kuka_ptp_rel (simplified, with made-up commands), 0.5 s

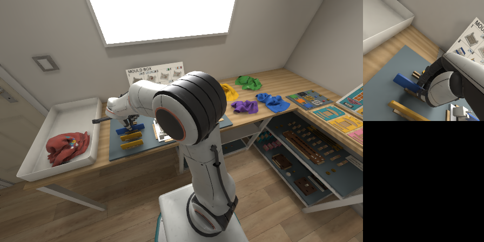R joints -30 14 112 -49 33 54, 607 264 61, 0 0 -100, 100 0 0, 0, tips 21 56 176, 33 78 178, 9 78 177, -14 58 86, -30 57 77. Torso joints 403. Base. Camera 16 131 669, 64 -23 -74, -34 -94 0

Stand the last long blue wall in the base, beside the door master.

PTP_REL {A1 -0.04, A2 -3.57, A3 -2.96, A4 5.04, A5 6.09, A6 -9.37}
GRIP(0.0)
SET_index({index_x -0.3, index_y -1.1, index_z -0.5})
SET_ring({ring_x -0.9, ring_y 0.6, ring_z -3.0})
SET_little({little_x -0.5, little_y 0.9, little_z -2.4})
